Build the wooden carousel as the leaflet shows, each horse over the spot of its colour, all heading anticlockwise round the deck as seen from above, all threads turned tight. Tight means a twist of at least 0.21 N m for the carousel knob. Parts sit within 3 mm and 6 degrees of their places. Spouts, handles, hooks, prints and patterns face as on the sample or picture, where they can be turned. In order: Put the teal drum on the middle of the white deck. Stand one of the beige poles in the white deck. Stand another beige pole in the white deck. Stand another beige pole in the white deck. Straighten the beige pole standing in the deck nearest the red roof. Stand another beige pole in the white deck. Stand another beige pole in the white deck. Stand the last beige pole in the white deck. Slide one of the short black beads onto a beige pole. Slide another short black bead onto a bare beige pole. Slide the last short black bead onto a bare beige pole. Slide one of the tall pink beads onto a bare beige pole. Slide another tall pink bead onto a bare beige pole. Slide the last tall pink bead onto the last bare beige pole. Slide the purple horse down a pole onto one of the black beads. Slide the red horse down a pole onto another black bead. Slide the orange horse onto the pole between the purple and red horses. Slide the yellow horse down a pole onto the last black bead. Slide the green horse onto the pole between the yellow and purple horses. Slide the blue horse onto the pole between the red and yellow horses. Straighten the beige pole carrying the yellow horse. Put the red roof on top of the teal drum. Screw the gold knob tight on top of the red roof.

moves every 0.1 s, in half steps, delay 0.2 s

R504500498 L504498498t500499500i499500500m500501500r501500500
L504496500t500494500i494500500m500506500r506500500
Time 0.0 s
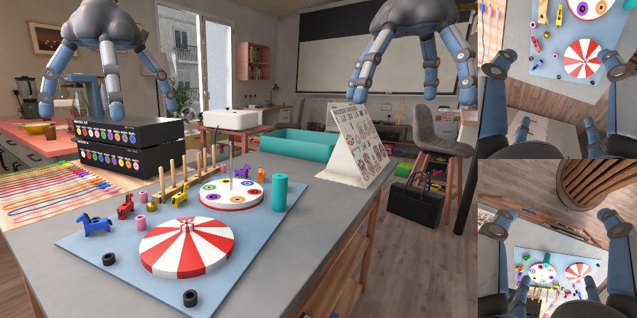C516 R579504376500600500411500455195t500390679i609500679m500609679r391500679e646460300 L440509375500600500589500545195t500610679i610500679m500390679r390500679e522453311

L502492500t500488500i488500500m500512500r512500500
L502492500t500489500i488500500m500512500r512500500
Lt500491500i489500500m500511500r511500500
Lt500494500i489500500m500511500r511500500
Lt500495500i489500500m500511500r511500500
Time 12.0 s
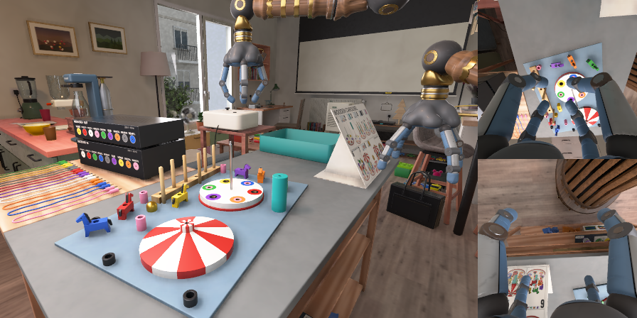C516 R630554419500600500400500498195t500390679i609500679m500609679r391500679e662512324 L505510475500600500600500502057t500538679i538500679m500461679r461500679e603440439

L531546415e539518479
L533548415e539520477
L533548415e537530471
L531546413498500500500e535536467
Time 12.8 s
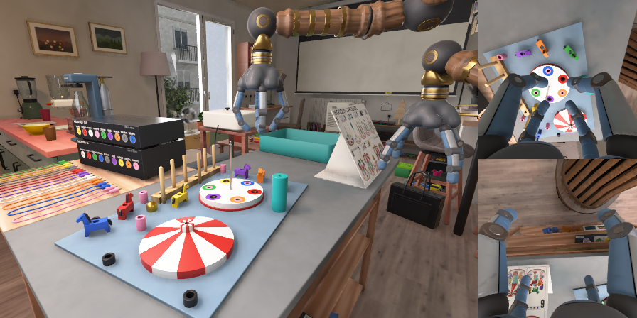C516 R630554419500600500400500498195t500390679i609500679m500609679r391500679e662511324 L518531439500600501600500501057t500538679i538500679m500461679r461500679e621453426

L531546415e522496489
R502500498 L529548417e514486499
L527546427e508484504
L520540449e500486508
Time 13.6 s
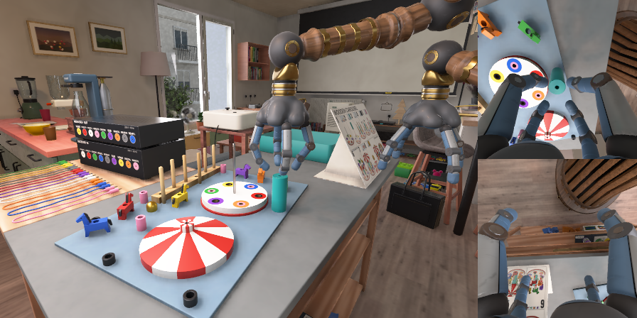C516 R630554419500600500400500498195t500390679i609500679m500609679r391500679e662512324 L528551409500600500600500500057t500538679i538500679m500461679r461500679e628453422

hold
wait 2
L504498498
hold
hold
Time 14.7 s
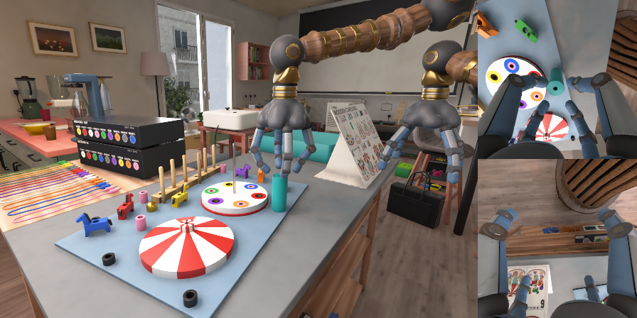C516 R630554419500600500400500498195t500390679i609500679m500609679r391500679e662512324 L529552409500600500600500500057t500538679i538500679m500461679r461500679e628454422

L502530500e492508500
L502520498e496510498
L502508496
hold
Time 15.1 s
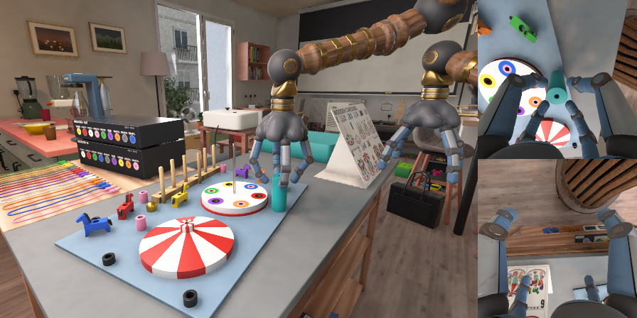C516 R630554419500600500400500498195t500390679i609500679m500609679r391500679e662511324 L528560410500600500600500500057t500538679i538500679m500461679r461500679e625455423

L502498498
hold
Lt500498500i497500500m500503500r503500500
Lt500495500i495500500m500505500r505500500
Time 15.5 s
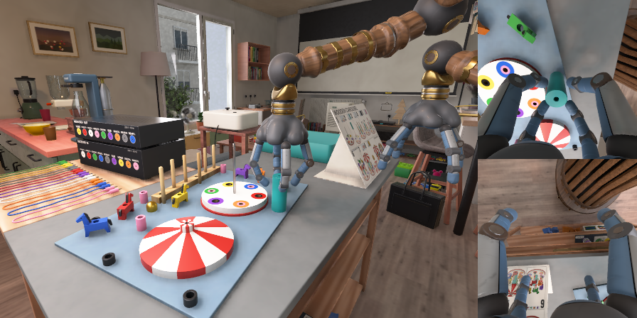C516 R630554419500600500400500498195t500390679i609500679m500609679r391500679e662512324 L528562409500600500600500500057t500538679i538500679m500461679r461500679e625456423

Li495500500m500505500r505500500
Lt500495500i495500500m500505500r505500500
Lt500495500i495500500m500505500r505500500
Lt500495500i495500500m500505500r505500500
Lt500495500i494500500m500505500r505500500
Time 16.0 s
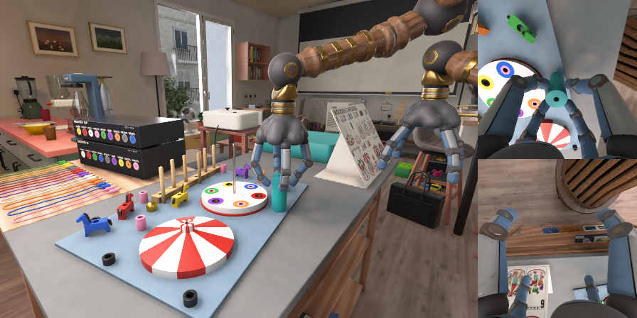C516 R630554419500600500400500498195t500390679i609500679m500609679r391500679e662512324 L528562409500600500600500500048t500533679i534500679m500466679r466500679e625456423

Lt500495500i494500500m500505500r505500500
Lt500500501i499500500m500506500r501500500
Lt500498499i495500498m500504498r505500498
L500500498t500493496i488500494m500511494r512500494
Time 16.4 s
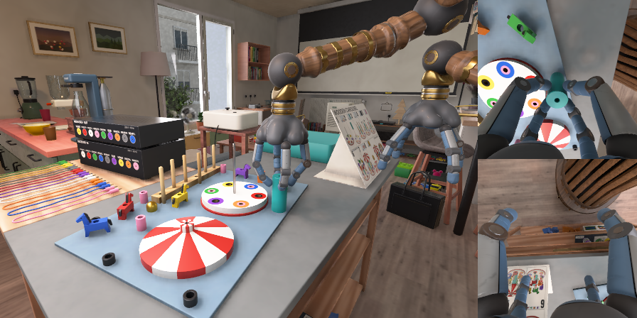C516 R630554419500600500400500498195t500390679i609500679m500609679r391500679e662512324 L528562409500600500600500500038t500528679i530500680m500471679r471500680e625455423

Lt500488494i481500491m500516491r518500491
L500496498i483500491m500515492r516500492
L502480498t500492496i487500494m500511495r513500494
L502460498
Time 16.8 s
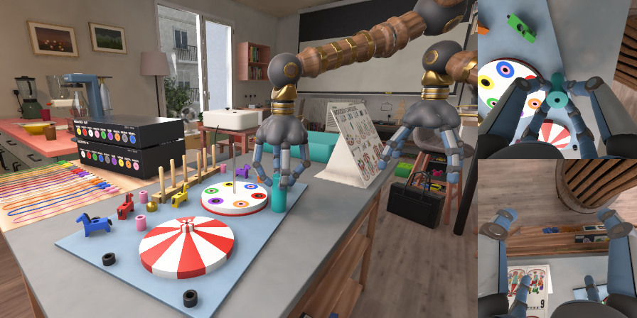C516 R630554419500600500400500498195t500390679i609500679m500609679r391500679e662512324 L528562409500600500600500500035t500527679i528500679m500473678r472500679e625456423

L500438500
L498418502t500491496i486500494m500512495
L484410507t500490495i484500492m500514493r515500493
L470410513t500489494i482500491m500516492r517500492e479460531
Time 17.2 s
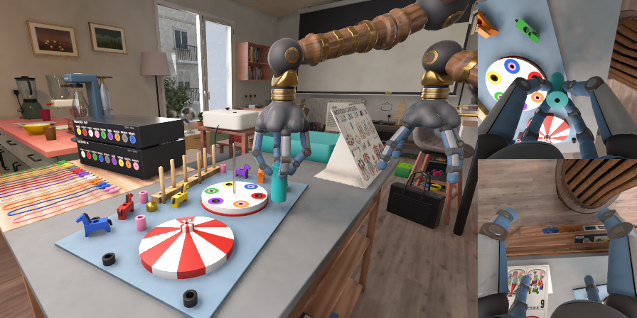C516 R630554419500600500400500498195t500390679i609500679m500609679r391500679e662512324 L528551410500600501600500500035t500527679i528500679m500473679r472500679e626452424

L457414520t500488494r518500491e463462535
L449418526i482501491e455466536
L445420526e451466536
L445420526
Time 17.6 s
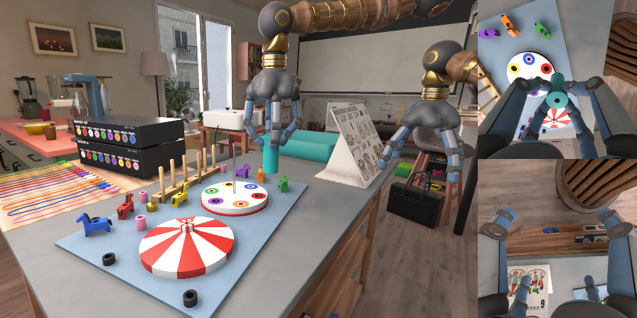C516 R630554419500600500400500498195t500390679i609500679m500609679r391500679e662512324 L521532413500600501600500501034t500527678i528500679m500473679r472500679e622444430

L445418526
L447418526
L445420526
L447432526e449466524
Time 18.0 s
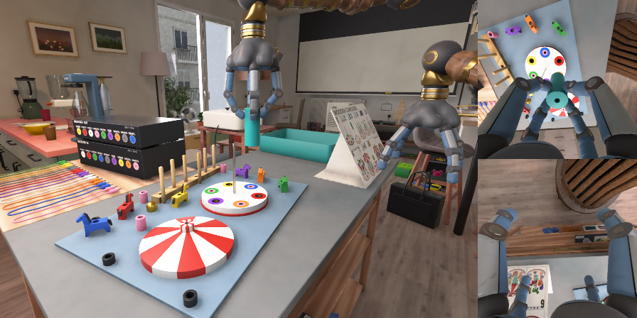C516 R630554419500600500400500498195t500390679i609500679m500609679r391500679e662511324 L510517419500600500600500500034t500527678i528500679m500473679r472500679e611436437

L461486519e460488513
L474542511e476520501
L490558504e490532494
L500544500e500524494
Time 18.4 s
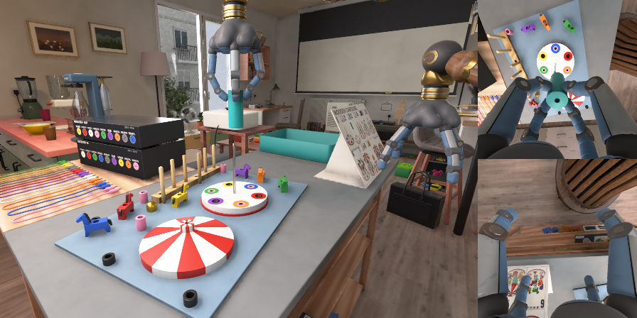C516 R630554419500600500400500498195t500390679i609500679m500609679r391500679e662511324 L498507425500600500600500501034t500527678i528500679m500473679r472500679e600430442

L504522498
hold
L504498496
hold
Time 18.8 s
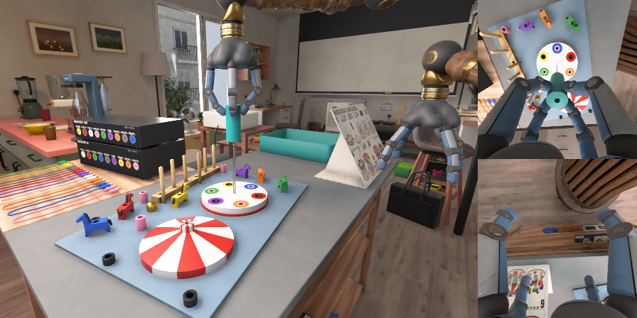C516 R630554419500600500400500498195t500390679i609500679m500609679r391500679e662512324 L497515426500600500600500500034t500527678i528500679m500473679r472500679e599435441

hold
hold
L502502500
L502504504
L504506502
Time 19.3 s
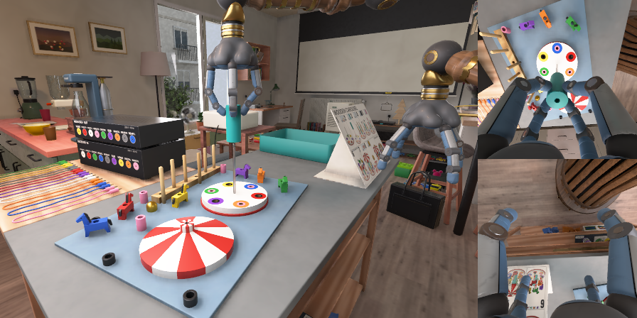C516 R630554419500600500400500498195t500390679i609500679m500609679r391500679e662512324 L497516425500600500600500500034t500527678i528500679m500473679r472500679e599435441

L504508500
L502508498
L502506498
L502504498
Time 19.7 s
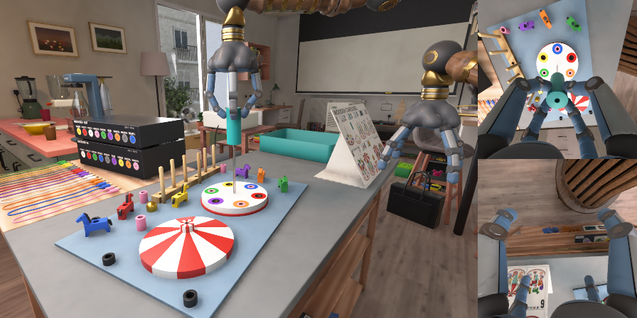C516 R630554419500600500400500498195t500390679i609500679m500609679r391500679e662512324 L497518426500600500600500501034t500527678i528500679m500473679r472500679e599436441

hold
hold
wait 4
L504496498
hold
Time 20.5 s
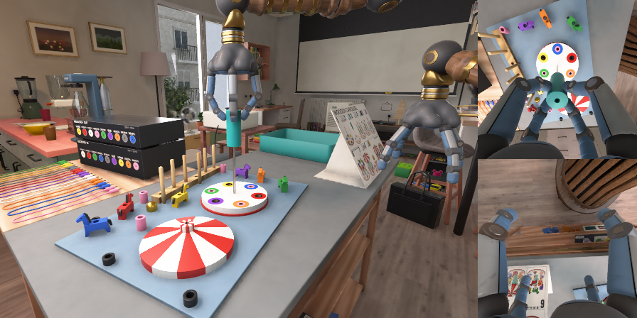C516 R630554419500600500400500498195t500390679i609500679m500609679r391500679e662512324 L497519426500600500600500500034t500527678i528500679m500473679r472500679e599437441

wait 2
L502510496
L502526496
L502546498
L504570498e498532490
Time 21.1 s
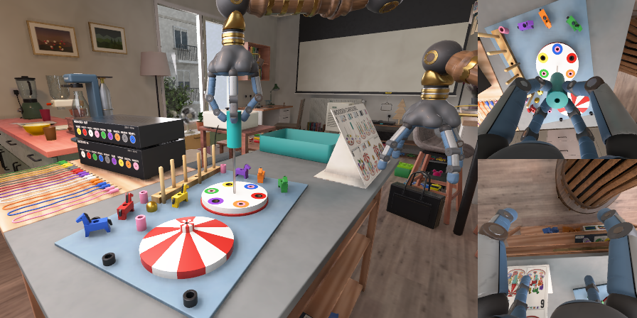C516 R630554419500600500400500498195t500390679i609500679m500609679r391500679e662512324 L497520426500600500600500500034t500527678i528500679m500473678r472500678e599438440

L502580496i483503492m499516492r516497493e496536488
L502572498e495538486
L502572496e495536486
L504570496e493534486
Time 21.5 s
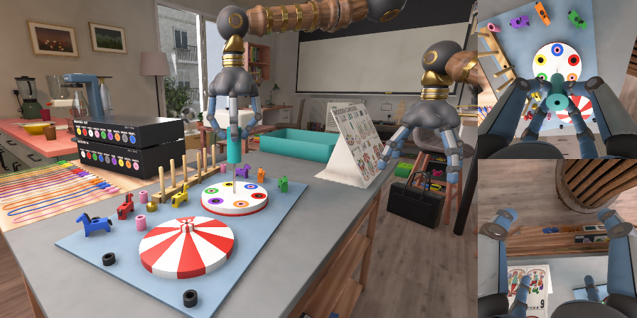C516 R630554419500600500400500498195t500390679i609500679m500609679r391500679e662512324 L497533426500600500600500500034t500527678i528499678m501473678r473502678e599444439

L504568498i482504492m498516492r517497492e493534486
L504562498e494530488
L502546498
L502528498
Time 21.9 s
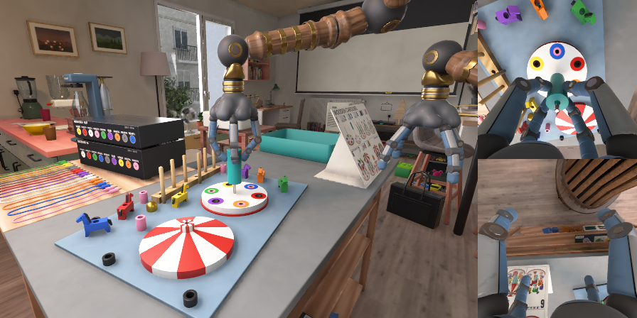C516 R630554419500600500400500498195t500390679i609500679m500609679r391500679e662511324 L497551426500600500600500501034t500527678i528500679m501473678r473501678e597452435

L504510498
hold
L502496498
hold
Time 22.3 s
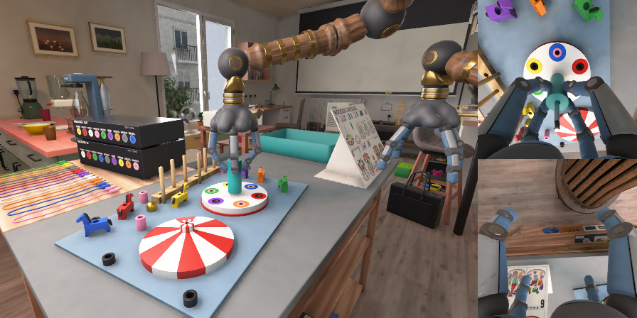C516 R630554419500600500400500498195t500390679i609500679m500609679r391500679e662512324 L497556426500600500600500501034t500527678i528500679m501473678r473501678e596455434

Lt500491496i486503493m498512494r512497494
Lt500497499i495501498m499504498r504499498
Lt500501500i501500500m500499500r499500500
Lt500501500i501500500m500499500r499500500
Lt500502500i502500500m500498500r498500500
Lt500502500i502500500m500498500r498500500
Lt500506500i506500500m500494500r495500500
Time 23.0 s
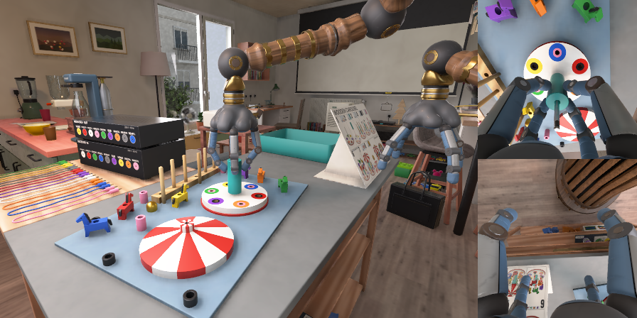C516 R630554419500600500400500498195t500390679i609500679m500609679r391500679e662512324 L497556426500600500600500500038t500529679i530500679m501471679r471501679e596455434

Lm499494500r495499500
hold
Lr497499500
hold
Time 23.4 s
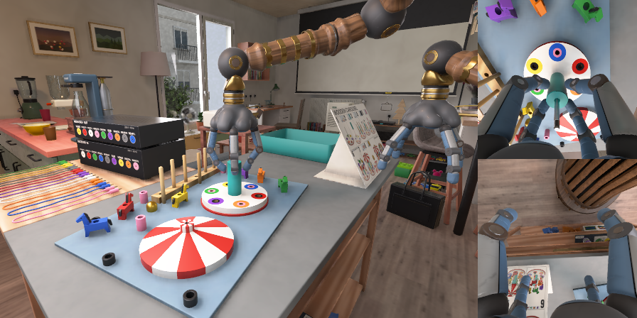C516 R630554419500600500400500498195t500390679i609500679m500609679r391500679e662512324 L497556426500600500600500500049t500535679i535500679m501466679r466501679e596455434

L500494496
L498486494
L500470494
L502454498
L500432500
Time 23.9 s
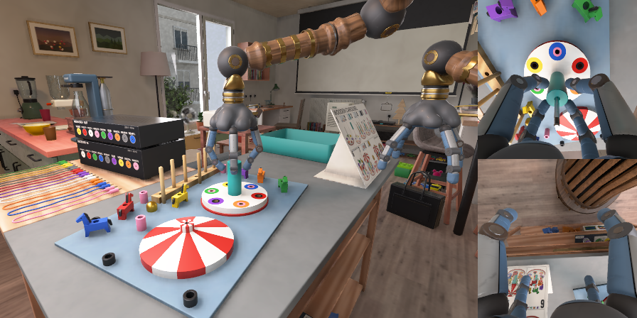C516 R630554419500600500400500498195t500390679i609500679m500609679r391500679e662512324 L497556426500600500600500500051t500535679i536500679m500464679r464500679e596455434

L492414500498502500500e497458520
L470412505498504500500
L446426512500504500500
L423458519500506500500
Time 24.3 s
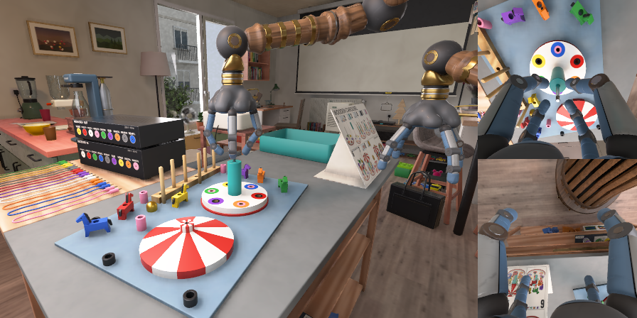C516 R630554419500600500400500498195t500390679i609500679m500609679r391500679e662512324 L496541426500600500600500500051t500535679i536500679m500464679r464500679e597449437

L405488526500510500500e406498512
L397508528500510500500e396502506
L397514528500508500500e398508498
L401520526500508502500e400512492
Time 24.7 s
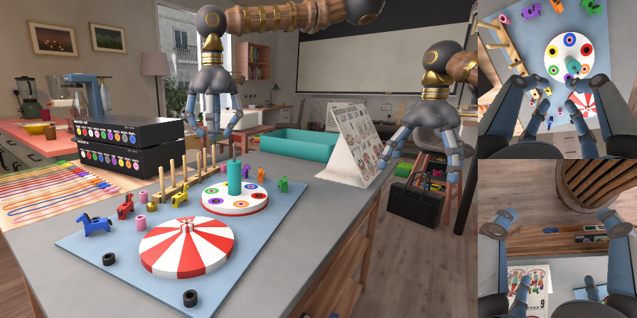C516 R630554419500600500400500498195t500390679i609500679m500609679r391500679e662512324 L480531430500600500600500494051t500535679i536500679m500464679r464500679e582445441

L405526524502510502500e403512486
L417542521502508502500e411522477
L433560519502506502500e425526473
L460560509e451526478
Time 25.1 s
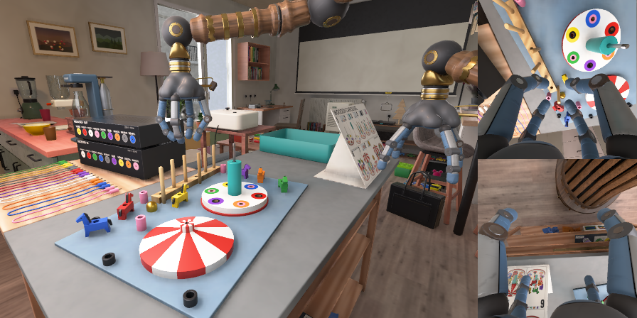C516 R630554419500600500400500498195t500390679i609500679m500609679r391500679e662512324 L457536436501600499599499488051t500535679i536500679m500464679r464500679e559447439

L486546505504502504500e479522485
L500526500
hold
hold
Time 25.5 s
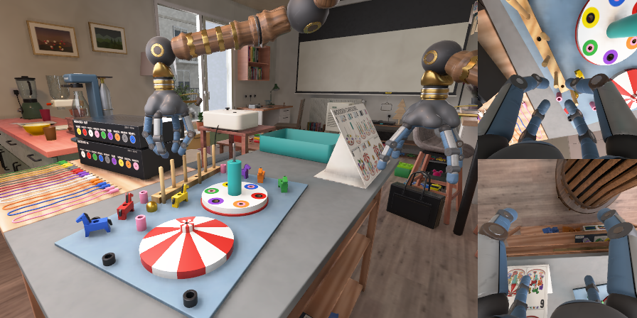C516 R630554419500600500400500498195t500390679i609500679m500609679r391500679e662511324 L447547439501600499599499485051t500535679i536500679m500464679r464500679e548452435

L502498498500500500500
L502498498
L502500498t500497500i496500499m500503500r503500500
L502508500t500491500i490500500m500508500r508500500
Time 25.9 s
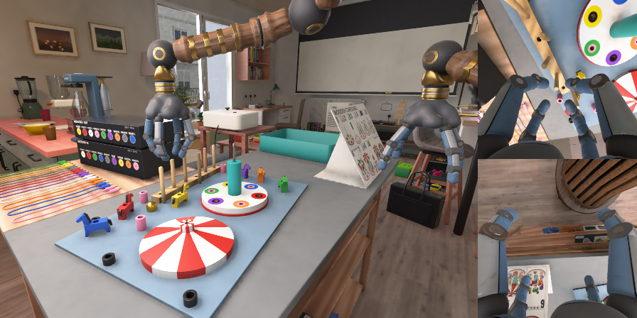C516 R630554419500600500400500498195t500390679i609500679m500609679r391500679e662511324 L447549439500600500599500484051t500535679i536500679m500464679r464500679e548452434

L500520498i491500500m500509500r509500500
L500532498t500496499i494500498m500506498r506500498
L502538498t500498500i497500500m500502500r502500500
L502532498t500497500i497500500m500504500r504500500
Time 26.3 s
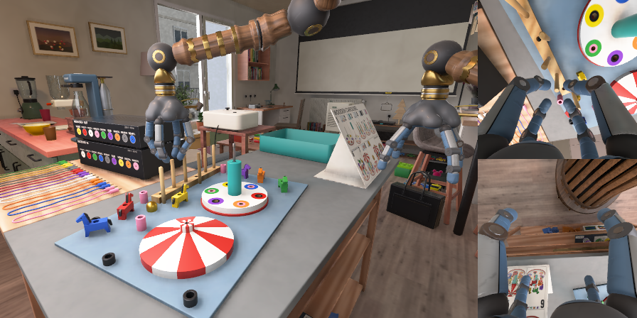C516 R630554419500600500400500498195t500390679i609500679m500609679r391500679e662511324 L447551439500600500599500484042t500530679i531500679m500468679r468500679e547454433

L502520498t500496498i494500498m500505498r505500498
L504510498t500499500i498500500m500501500r501500500
Lt500499499i498500499m500502499r502500499
Lt500495499i493500497m500507498r507500498
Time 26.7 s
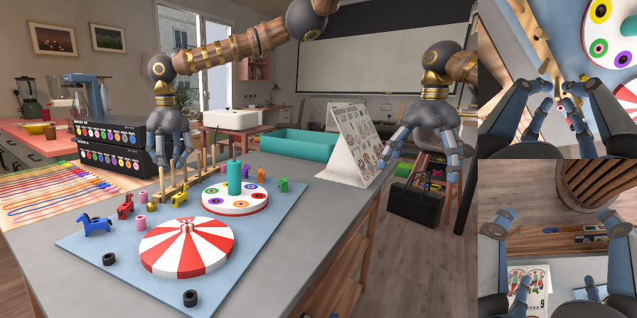C516 R630554419500600500400500498195t500390679i609500679m500609679r391500679e662511324 L446559439500600500599500484031t500525678i525500679m500474678r474500678e546457431

L502496498t500501501i501500501m500499501r499500501
Lt500497499i495500498m500504498r504500498
Lt500499501i500500502m500500502r500500502
Lt500497501i498500502
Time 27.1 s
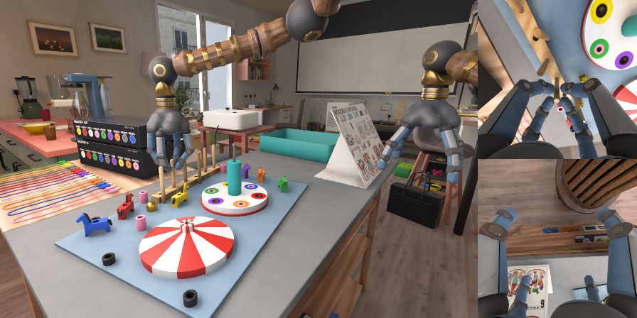C516 R630554419500600500400500498195t500390679i609500679m500609679r391500679e662511324 L447560439500600500599500484023t500522677i520500677m500479677r479500677e546458431

Lt500498501i499500502r501500502
Lt500496501i496500501m500503501r504500501
Lt500495500i494500499m500504500r505500500
Lt500495500i494500500m500505500r505500500
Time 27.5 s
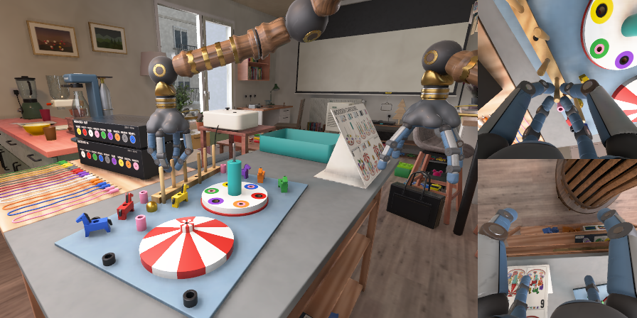C516 R630554419500600500400500498195t500390679i609500679m500609679r391500679e662511324 L447560439500600500599500484022t500520679i520500679m500479679r479500679e546458431

Lt500495500i494500500m500505500r506500500
Lt500495500i495500500m500505500r505500500
Lt500495500m500505500r506500500
Lt500498499i495501498m500503499r504500498
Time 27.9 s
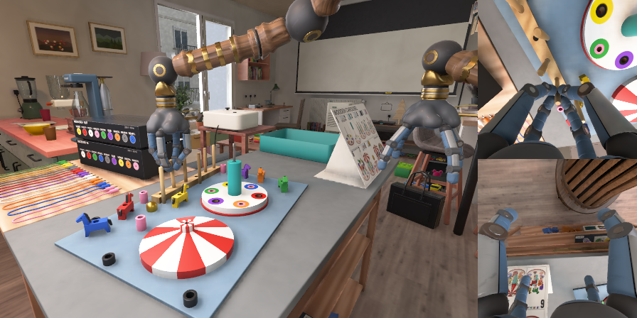C516 R630554419500600500400500498195t500390679i609500679m500609679r391500679e662511324 L447560439500600500599500484013t500515679i515500679m500482679r483500679e546458431

Lt500490493i482501489m500516490r517500489
Lt500481487i470501479m500528480r529500479
Lt500476484i464500473m500533475r535500474
L502494498t500477485
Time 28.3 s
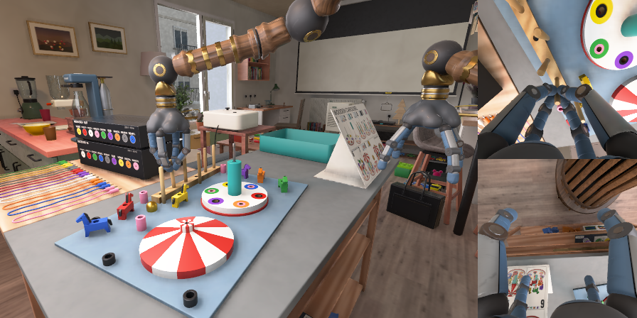C516 R630554419500600500400500498195t500390679i609500679m500609679r391500679e662511324 L447560439500600500599500484009t500513680i513499680m500485680r485500680e546458431

L502480498t500478485i466500475e498488506
L502460498e500480512
L504436496m499532477e507472518
L506418494e513466520
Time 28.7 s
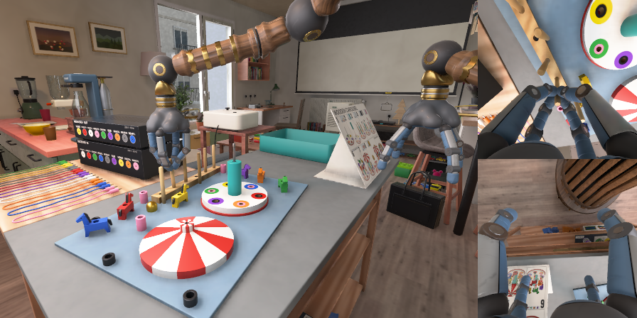C516 R630554419500600500400500498195t500390679i609500679m500609679r391500679e662511324 L447558439500600500599500484005t500511678i511500679m501487678r486500679e546456432

L520412489e523466521
L535418481e537470523
L557440466500502500500e555482520
L574462455e569494513
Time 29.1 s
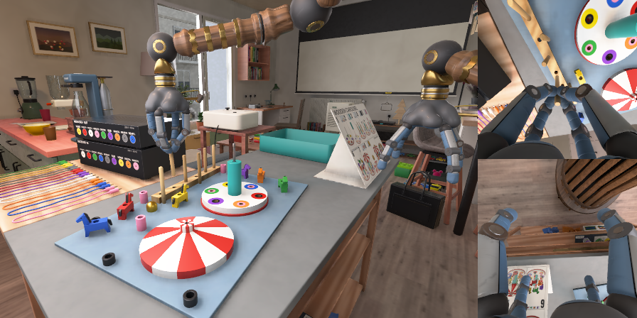C516 R630554419500600500400500498195t500390679i609500679m500609679r391500679e662511324 L448542438500600500599500484005t500511678i511500679m500487678r486500679e551449436

L584484449498502498500e574506505
L588498447498502498500e574510501
L590506447498504498500
L590506447
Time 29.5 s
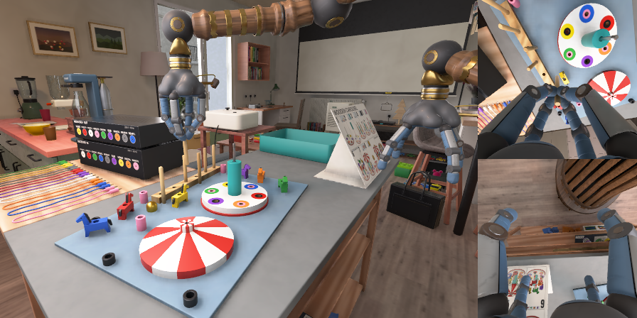C516 R630554419500600500400500498195t500390679i609500679m500609679r391500679e662511324 L463533430499600501599501483005t500511678i511500679m500487678r486500679e566447440

L590506445
L588508445498502498500e574508489
L586520449e570510485
L580536453500502498500e565520480
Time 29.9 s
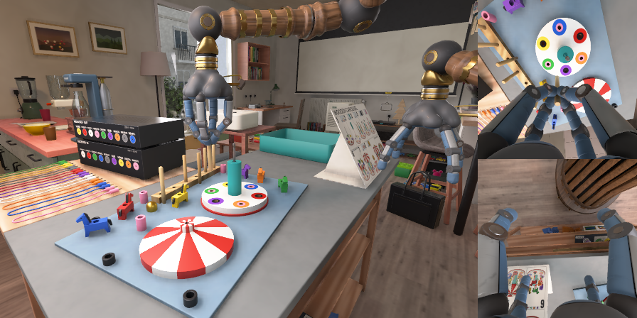C516 R630554419500600500400500498195t500390679i609500679m500609679r391500679e662511324 L482535419499600500598501481005t500511678i511500679m500487678r486500679e584451438

L563556462e549526478
L543570472e529530479
L523562485e513526483
L510544494e504518488
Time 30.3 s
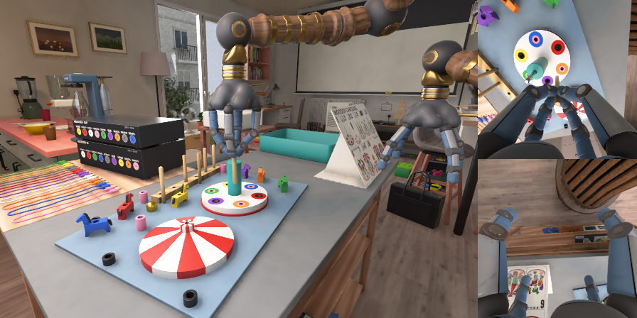C516 R630554419500600500400500498195t500390679i609500679m500609679r391500679e662512324 L499542409499600501598501480005t500511678i511500679m500487678r486500679e598455434

L504522498500502500500e500508494
hold
L502496498500500500500
L502496498
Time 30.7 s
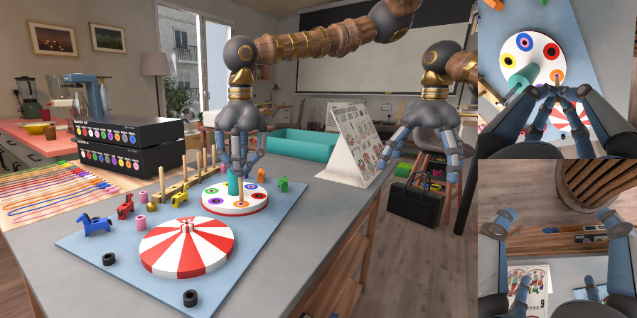C516 R630554419500600500400500498195t500390679i609500679m500609679r391500679e662511324 L501553407500600500598500479005t500511678i511500679m500487678r486500679e600459431

hold
L504500502496500504500
L508502504492500508500
L508504504492502508500
